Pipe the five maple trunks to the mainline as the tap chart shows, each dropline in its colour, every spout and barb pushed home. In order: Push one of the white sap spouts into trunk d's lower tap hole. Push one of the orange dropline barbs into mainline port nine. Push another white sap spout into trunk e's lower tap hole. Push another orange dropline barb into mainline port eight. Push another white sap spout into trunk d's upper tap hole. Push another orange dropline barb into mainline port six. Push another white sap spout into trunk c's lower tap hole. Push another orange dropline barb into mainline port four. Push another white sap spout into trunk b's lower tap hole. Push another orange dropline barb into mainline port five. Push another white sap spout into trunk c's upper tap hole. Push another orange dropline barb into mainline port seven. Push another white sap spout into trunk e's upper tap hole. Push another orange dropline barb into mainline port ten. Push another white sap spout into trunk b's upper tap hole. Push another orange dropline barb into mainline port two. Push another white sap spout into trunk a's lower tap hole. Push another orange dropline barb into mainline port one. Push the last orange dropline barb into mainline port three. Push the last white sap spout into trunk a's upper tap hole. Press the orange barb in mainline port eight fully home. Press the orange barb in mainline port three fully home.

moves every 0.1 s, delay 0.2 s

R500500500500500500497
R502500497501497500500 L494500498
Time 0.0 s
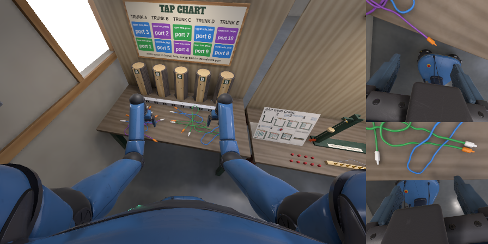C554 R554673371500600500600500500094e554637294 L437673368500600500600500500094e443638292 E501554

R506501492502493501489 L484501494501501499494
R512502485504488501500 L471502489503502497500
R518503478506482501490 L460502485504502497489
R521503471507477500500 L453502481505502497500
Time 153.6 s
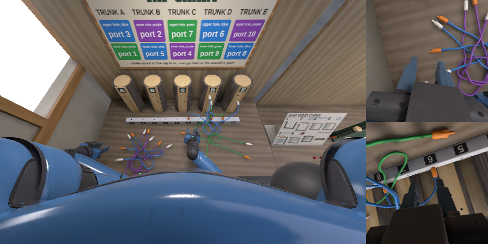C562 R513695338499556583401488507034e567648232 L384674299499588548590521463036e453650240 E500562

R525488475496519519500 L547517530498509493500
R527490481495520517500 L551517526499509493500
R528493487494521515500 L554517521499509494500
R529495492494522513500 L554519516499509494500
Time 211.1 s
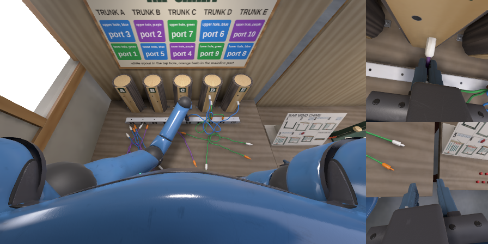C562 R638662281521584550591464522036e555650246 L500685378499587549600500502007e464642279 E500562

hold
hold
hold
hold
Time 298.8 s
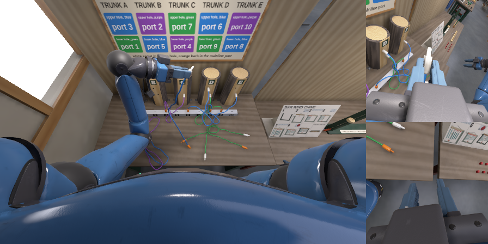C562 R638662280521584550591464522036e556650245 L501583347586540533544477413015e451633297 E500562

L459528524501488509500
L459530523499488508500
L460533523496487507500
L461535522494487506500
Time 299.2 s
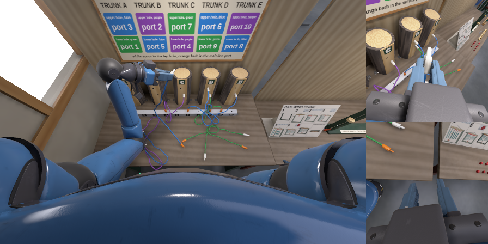C562 R638662280521584550591465522036e555650246 L482596358572549549562487422015e443636292 E500562

L463538520492487505500
L465541519489486504500
L467543518487485504500
L468544518485484503500
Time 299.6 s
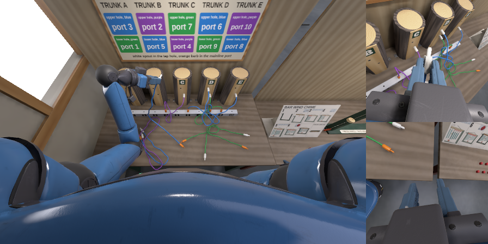C562 R638662280521584550591464522036e555650245 L466612367558560555576484437015e440639286 E500562

L470546516483483502500
L471547515481482502500
L471548515482482502500
L472547515483482503500
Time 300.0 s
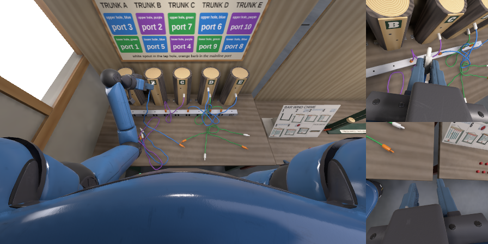C562 R638662280521584550591465522036e555650245 L451632374542575551589475463015e438640285 E500562

L476544515486483503500
L481541515489485503500
L487537515493490503500
L493532515496494502500
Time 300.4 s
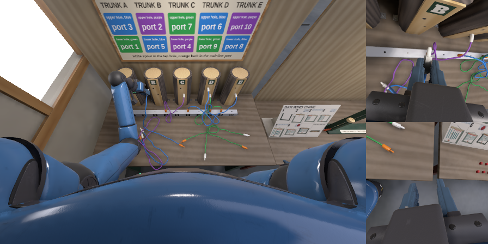C562 R638662280521584550591465522036e555650245 L440653381528587540596472493015e438639287 E500562

L497530516
L500528517
L501523514
L501516510
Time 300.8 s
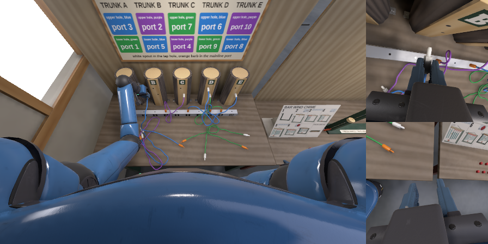C562 R638662280521584550591465522036e555650245 L436668387523590537597474502015e437637290 E500562

L501507506
L501501502
hold
hold
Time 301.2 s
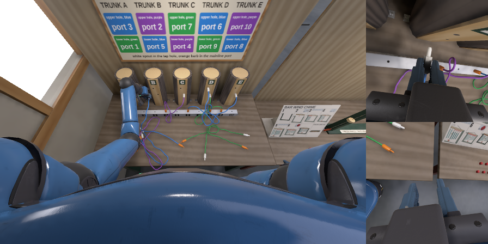C562 R638662280521584550591465522036e555650245 L437674391523590538597474502015e437636292 E500562

hold
hold
L508505501
L517512502
L524516502
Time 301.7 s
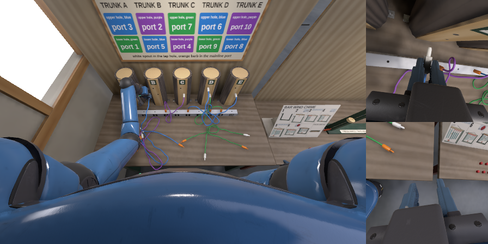C562 R638662280521584550591465522036e555650245 L437674391523590538597474502015e437636292 E500562

L526517503
L521514506
L513508509
L505503511
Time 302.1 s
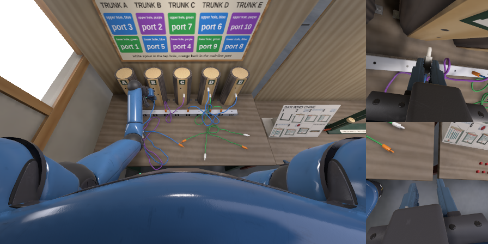C562 R638662280521584550591465522036e555650245 L446680393523590537597474502015e441636292 E500562

L501501511
L499499510
L499499508
L500499505
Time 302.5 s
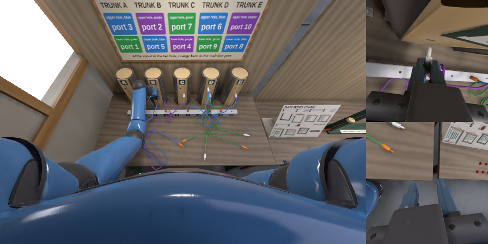C562 R638662280521584550591465522036e555650245 L449683397523590538597474502015e442634295 E500562

L500499502500500500500
hold
hold
hold
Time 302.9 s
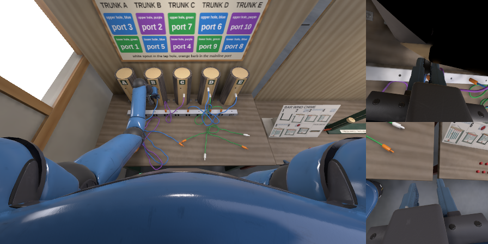C562 R638662280521584550591465522036e555650246 L449683399523590537597474502015e442632298 E500562

L500499505
L500499508
L500499509
L500500509
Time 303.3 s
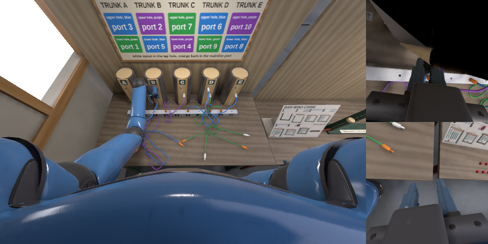C562 R638662280521584550591464522036e555650246 L449683400523590537597474502015e442632299 E500562

L500500510
L500501511
L500501512
L500501510
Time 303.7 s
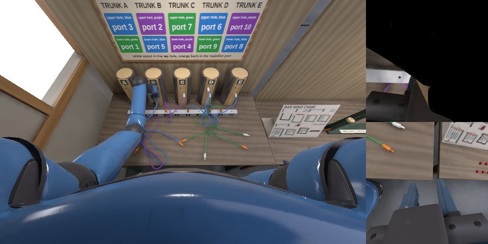C562 R638662281521584550591464522036e555651247 L449683402524590536597474502015e442630302 E500562

hold
hold
L500500506
L500499503
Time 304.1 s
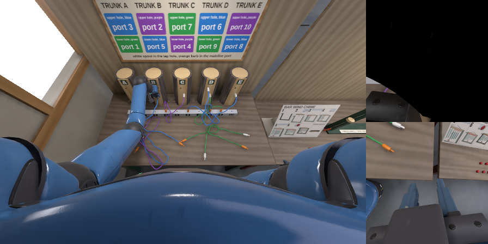C562 R638662281521584550591464522036e555651247 L449683403524590536597474502015e442629304 E500562

L500499500
L500498498
hold
L500498498
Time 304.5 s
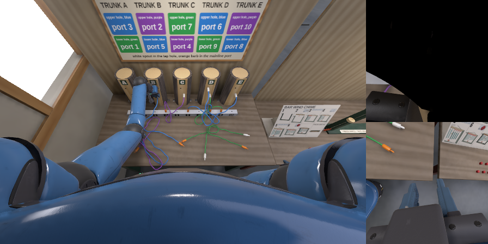C562 R638662280521584550591465522036e555650245 L449683402523590536597474502015e442630301 E500562

hold
hold
L500499499
hold
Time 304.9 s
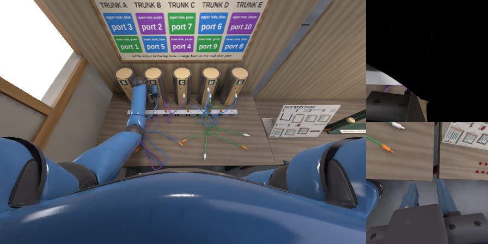C562 R638662280521584550591465522036e555650245 L449683402523590537597474502015e442630300 E500562

hold
hold
L500499499
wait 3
L500499499500500500515
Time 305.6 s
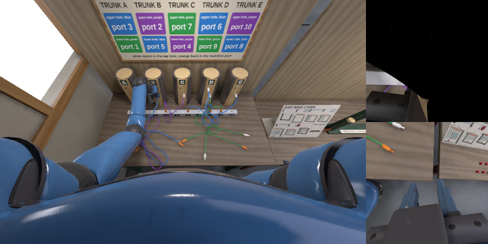C562 R638662280521584550591465522036e555650245 L449683402523590537597474502015e442630300 E500562

hold
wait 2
L500500500500500500504
L498495496
L496485490
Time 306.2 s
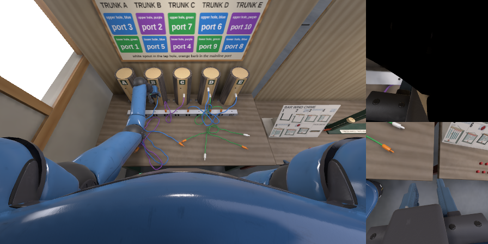C562 R638662280521584550591465522036e555650245 L449683402523590537597474502030e442630300 E500562

L494480481
L494479473
L497484462500501500500
L500491452500502500503
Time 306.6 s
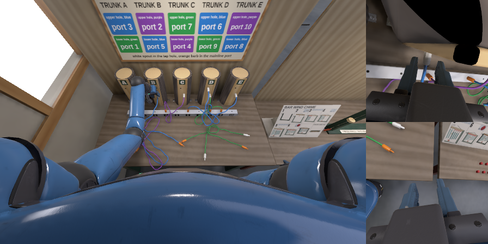C562 R638662280521584550591465522036e555650245 L448677397523590537597474502034e441633296 E500562

L506499447499506501500
L513505446499512503500
L518509447499518504500
L521511447499522504500
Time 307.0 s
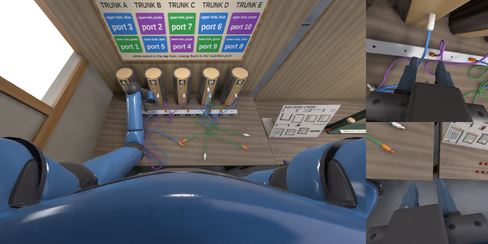C562 R638662280521584550591465522036e555650246 L448673378524590536597475498037e442643280 E500562

L523511447499524504500
L522509446499525503500
L519507446499525503500
L518506446500526503500
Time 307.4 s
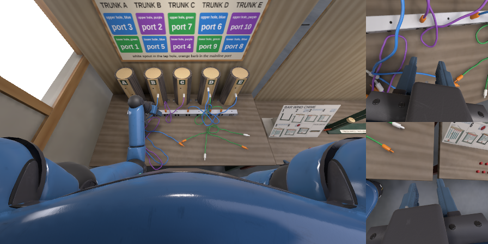C562 R638662280521584550591465522036e555650245 L457677355528592528593481469037e445648263 E500562

L517506449500528502500
L516506454500528502500
L515507462501528501500
L514508469501528500500
